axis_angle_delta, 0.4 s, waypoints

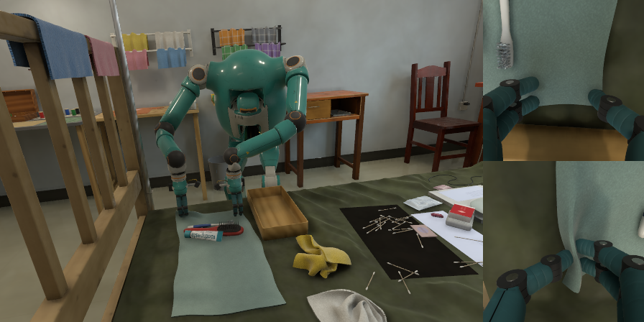R 497 -259 37, 0 0 -100, 94 34 0, 2, tips 0 2 142, 12 19 145, -12 23 146. L 471 -34 36, 0 0 -100, -95 -30 0, 52, tips 0 35 145, 12 -34 146, -12 -34 147. Base. Camera 1486 151 597, -94 -14 -32, -12 99 -6

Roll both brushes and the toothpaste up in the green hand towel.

right position: 0.0 0.0 0.0; rotation: -0.52 0.85 0.02 0.1; gripper: 0.0; thumb: 0.0 2.1 -1.5; index: 0.0 -1.9 -0.8; middle: 0.0 -2.2 -0.8
left position: 0.0 0.0 -0.2; rotation: 0.19 -0.97 -0.15 0.1; gripper: 5.2; thumb: 0.0 -0.1 0.0; index: 0.0 0.0 0.0; middle: 0.0 0.0 -0.1
